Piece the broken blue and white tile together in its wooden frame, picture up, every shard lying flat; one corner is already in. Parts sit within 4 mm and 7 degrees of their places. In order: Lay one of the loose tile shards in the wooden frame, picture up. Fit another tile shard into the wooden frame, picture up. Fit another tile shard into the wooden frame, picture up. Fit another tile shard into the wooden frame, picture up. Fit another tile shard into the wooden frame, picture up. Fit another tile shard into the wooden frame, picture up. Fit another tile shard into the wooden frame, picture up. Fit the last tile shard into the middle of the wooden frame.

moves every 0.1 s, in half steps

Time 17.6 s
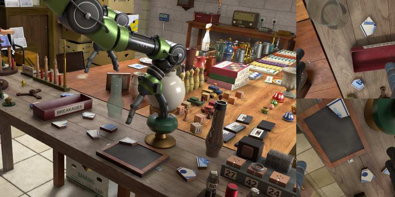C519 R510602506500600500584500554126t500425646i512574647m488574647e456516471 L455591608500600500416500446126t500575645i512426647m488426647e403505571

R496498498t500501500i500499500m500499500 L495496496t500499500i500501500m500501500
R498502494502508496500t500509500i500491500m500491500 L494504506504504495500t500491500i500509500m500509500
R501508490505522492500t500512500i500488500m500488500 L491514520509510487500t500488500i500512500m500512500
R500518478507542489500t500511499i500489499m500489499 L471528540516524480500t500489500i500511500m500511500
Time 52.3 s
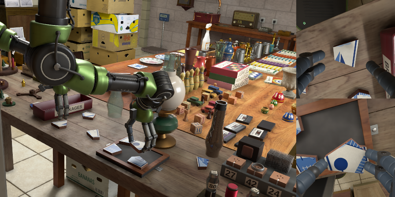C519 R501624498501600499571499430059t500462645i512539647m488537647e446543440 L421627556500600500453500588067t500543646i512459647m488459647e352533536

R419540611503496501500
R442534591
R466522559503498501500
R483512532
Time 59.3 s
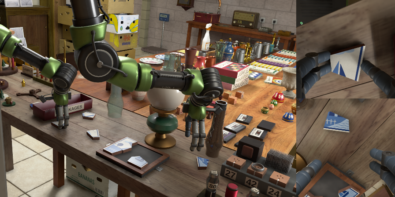C519 R548615496500600500517500401078t500452645i512547647m488547647e471542451 L421639556500600500453500588047t500533645i512467647m488470647e357536536

Li500509498m500508498
Li500510498
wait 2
L499476498
L501452497500496500500
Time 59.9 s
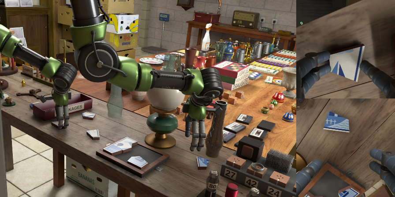C519 R548615496500600500517500401078t500452645i512547647m488547647e471542451 L421638556500600500453500588046t500531645i512467647m488470646e357536536

L513426487500482500500
L528416473500462500500
L549426457501438497500
L571444443498418494500
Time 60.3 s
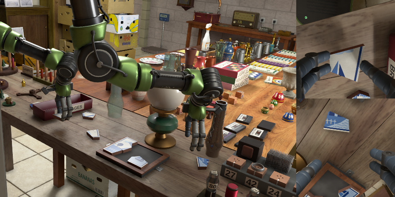C519 R548615496500600500517500401078t500452645i512547647m488547647e471542451 L425627553501600500439500579046t500531645i512467647m488470646e357535538

L599468435493410485500
L621488433489406476500
L627498431487404473500
L621500433487400475500
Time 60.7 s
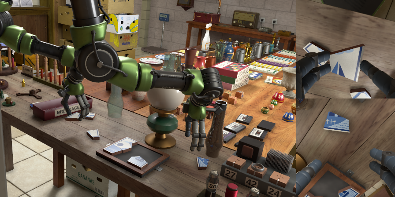C519 R548615496500600500517500401078t500452645i512547647m488547647e471542451 L442623543512599499410511541046t500531645i512467647m488470646e369540540

L603498435485398484500
L587494435483398492500
R497498499 L566492437484396501500
L549488436485398510500
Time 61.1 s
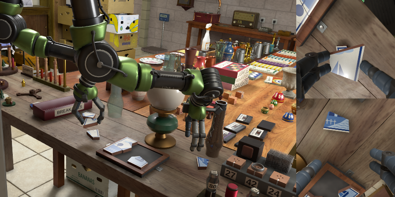C519 R548615496500600500517500401078t500452645i512547647m488547647e471542451 L457623534519598501402518488046t500531645i512467647m488470646e380542539

L530484436487398520500
L518480434488400529500
L520480435489400528500
L533482432492400521500
